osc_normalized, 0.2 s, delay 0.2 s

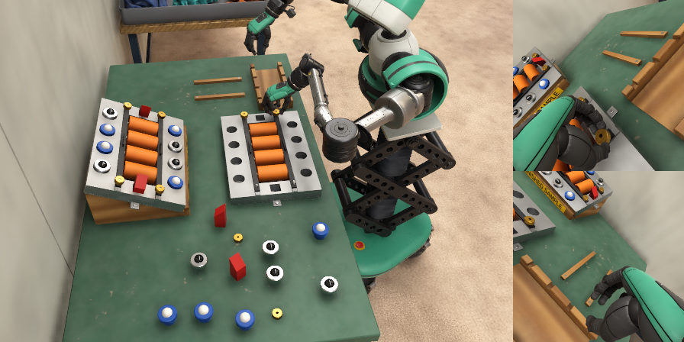R 463 -280 140, 0 0 -100, 97 25 0, 24, tips 15 27 124, 24 66 125, 6 66 126, -10 40 66, -21 39 59. L 433 -6 56, 1 -1 -100, -97 25 -2, 19, tips 15 -31 124, 23 -65 125, 6 -64 125, -10 -42 56, -22 -42 51. Base. Camera 657 1311 1061, -8 -71 -70, -99 12 0

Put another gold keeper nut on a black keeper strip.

[0.000, 0.000, 0.000, 0.000, 0.000, 0.000, 0.51, 0.000, 0.000, 0.000, 0.000, 0.000, 0.000, 0.000, 0.000, 0.000, 0.000, 0.000, 0.000, 0.000, 0.000, 0.000, 0.001, 0.003, 0.018, 0.000, 0.000, 0.000, 0.55, -0.008, 0.044, 0.010, -0.002, -0.035, 0.006, 0.000, -0.028, 0.006, 0.000, 0.000, 0.000, 0.000, 0.000, 0.000, 0.000, 0.000, 0.000]
